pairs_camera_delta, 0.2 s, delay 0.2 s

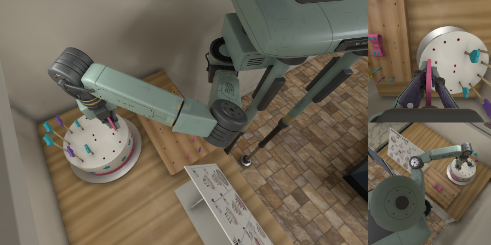R -239 0 616, 0 46 89, -85 46 -24, 6. Base. Camera 1591, 1 -47 -88

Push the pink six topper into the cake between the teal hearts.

position x=-69 y=+17 z=-10 rotation rx=-0.8 ry=-0.8 rz=-0.1 grip=-6
